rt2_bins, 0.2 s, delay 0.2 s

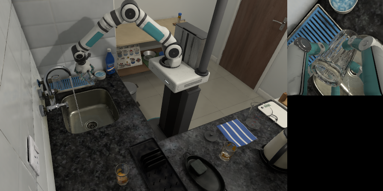R 566 -319 975, -15 -33 -93, 19 92 -35, 57, tips 0 -35 145, 36 -14 145, 21 33 145, -20 29 145, -38 -13 144. Base. Camera 797 886 1804, -39 -64 -66, -87 49 5

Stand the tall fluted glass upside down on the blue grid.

0 155 94 131 125 89 84 186 128 129 127 126 129 126 127 126 126 129 127 126 129 128 126 128 128 128
